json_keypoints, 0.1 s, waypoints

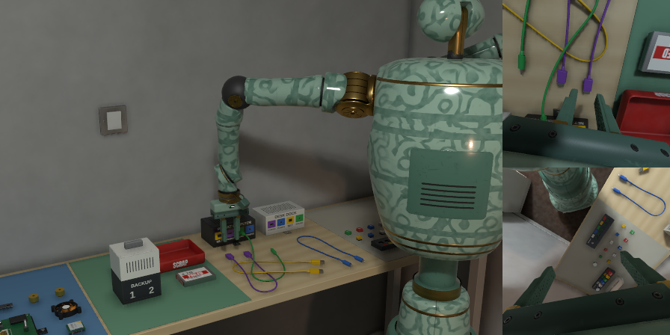R 344 55 366, 0 0 -100, 0 100 0, 110. L 119 620 75, 0 -1 -100, -60 80 -1, 30. Base. Camera -1538 72 812, 92 27 -28, 27 -96 -1
{"right": {"points": [343.9, 55.4, 485.8, 344.0, -9.6, 365.8, 344.0, 120.4, 365.7]}, "left": {"points": [119.6, 621.2, 194.6, 104.5, 639.8, 74.4, 134.4, 600.2, 74.8]}, "base": [0.0, 0.0, 0.000]}

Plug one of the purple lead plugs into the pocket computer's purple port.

{"right": {"points": [343.7, 55.5, 486.0, 343.7, -9.5, 366.0, 343.8, 120.5, 366.0]}, "left": {"points": [130.7, 595.9, 168.2, 115.7, 614.3, 48.0, 145.5, 575.0, 48.3]}, "base": [0.1, 0.1, 0.000]}
